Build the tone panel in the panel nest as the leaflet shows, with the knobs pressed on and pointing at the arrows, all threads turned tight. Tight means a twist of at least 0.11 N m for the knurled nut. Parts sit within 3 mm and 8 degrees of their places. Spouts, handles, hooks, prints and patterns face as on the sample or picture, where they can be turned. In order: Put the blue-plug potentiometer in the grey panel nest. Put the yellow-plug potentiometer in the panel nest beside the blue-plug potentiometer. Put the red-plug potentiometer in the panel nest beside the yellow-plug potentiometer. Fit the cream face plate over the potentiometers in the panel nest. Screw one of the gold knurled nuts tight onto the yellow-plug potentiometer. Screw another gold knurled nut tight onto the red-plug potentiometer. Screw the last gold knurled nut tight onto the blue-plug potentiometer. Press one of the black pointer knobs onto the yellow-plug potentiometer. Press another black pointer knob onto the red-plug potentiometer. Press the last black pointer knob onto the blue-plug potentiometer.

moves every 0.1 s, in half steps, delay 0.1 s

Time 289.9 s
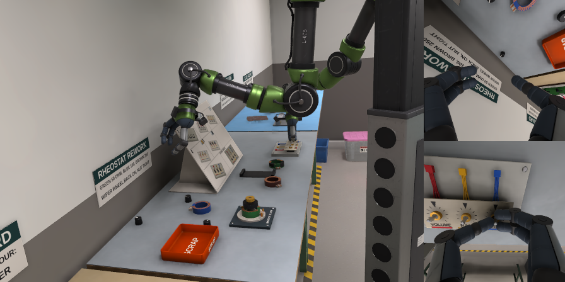C516 R585631694501600501526498597001t500491628i512508631m488510631e629539645 L459581542450587501538523410056t500537634i512464636m488464636e562551541

R503502499501648503500
R503502499501650503500
R503502499501650503500
R502502501501648503500m500496498
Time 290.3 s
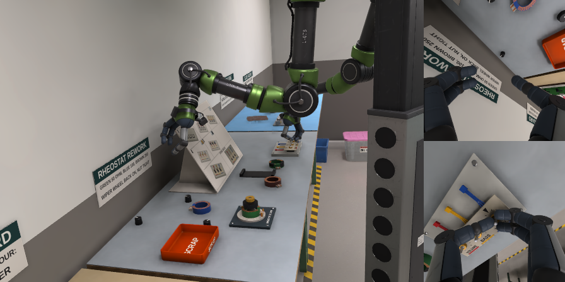C516 R585631695502600500590498543000t500491628i512508631m488510631e639546633 L459581542450587501538523410056t500537634i512464636m488464636e562551541

R502502501503644504500
R502502501503634504500
R502500501503620504500
R500500500504606502500
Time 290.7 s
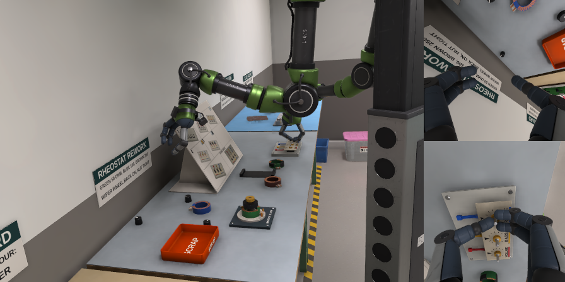C516 R585631695501600499593499463000t500491628i512508631m488510631e645549621 L459581542450587501538523410056t500537634i512464636m488464636e562551541

R500500500504576502500
R500500500504542502500
hold
hold
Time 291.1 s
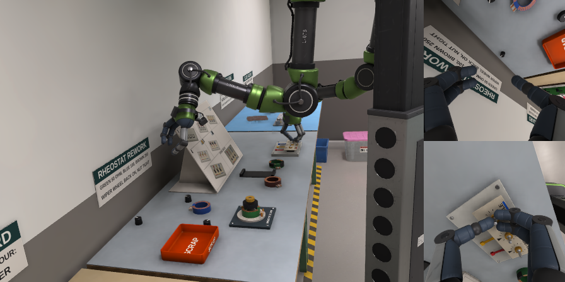C516 R585631695500600500570500429000t500491628i512508631m488510631e647550616 L459581542450587501538523410056t500537634i512464636m488464636e562551541

hold
Ri500499500
R503498499500496500500t500501500m500498499
R503496499498468499500t500499500i500501500m500501500
R501494498498436499500t500498500i500502500m500502500
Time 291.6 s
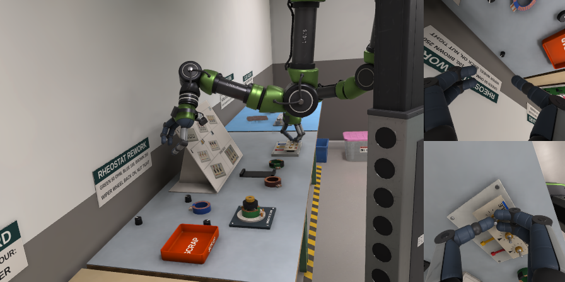C516 R585631695500600501571500429000t500491628i512508631m488510631e647550616 L459581542450587501538523410056t500537634i512464636m488464636e562551541

R501492498500408500500t500496500i500504500m500504500
R501492498500388500500t500496500i500505500m500505500
R501492498499372502500i500505500
R500494500499360502500t500498501i500503500m500502500
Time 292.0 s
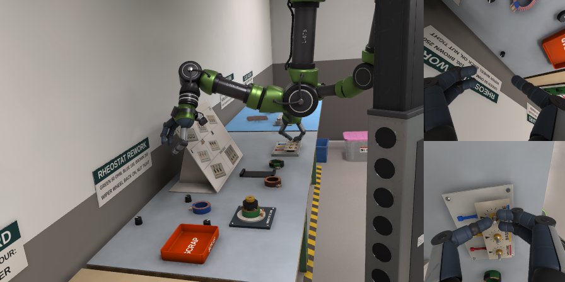C516 R585631694502600500597498475008t500487628i512512631m488514631e646550619 L459581542450587501538523410056t500537634i512464636m488464636e562551541

R500496500499354502500t500498501
R500498500499352502500m500499500
R501498498497352501500m500499499
R503498499498354499500
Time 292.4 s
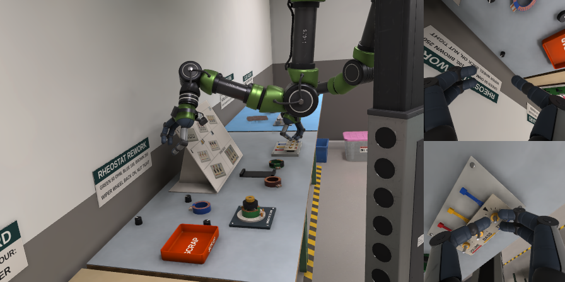C516 R585630694500600501576499565012t500485629i512514631m488514631e638545634 L459581542450587501538523410056t500537634i512464636m488464636e562551541

R504498497498354499500
R504498497499352497500
R504496497499352497500
R504496497499352497500
